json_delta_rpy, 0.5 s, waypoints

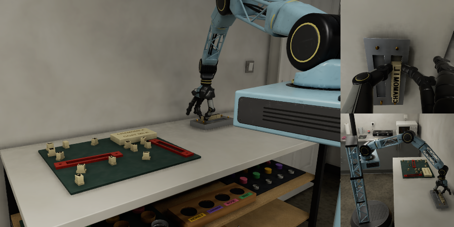R 741 -500 56, 4 0 -100, 98 -20 4, 18, tips 0 -23 175, 30 100 174, 0 18 178, -30 100 173. Base. Camera -106 765 395, 64 -74 -21, -75 -66 2

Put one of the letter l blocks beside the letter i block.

{"arm": {"position": {"x": -0.1, "y": -0.2, "z": -2.0}, "rotation": {"roll": 0.0, "pitch": -0.1, "yaw": 0.0}, "grip": 0.15, "thumb": {"thumb_x": 0.0, "thumb_y": -2.5, "thumb_z": -0.1}, "index": {"index_x": 0.0, "index_y": -0.1, "index_z": 0.1}, "middle": {"middle_x": 0.0, "middle_y": 2.1, "middle_z": -0.5}, "ring": {"ring_x": 0.0, "ring_y": 0.3, "ring_z": -0.1}}, "base": {"forward": 0.0, "left": 0.0, "turn_left": -0.1}}
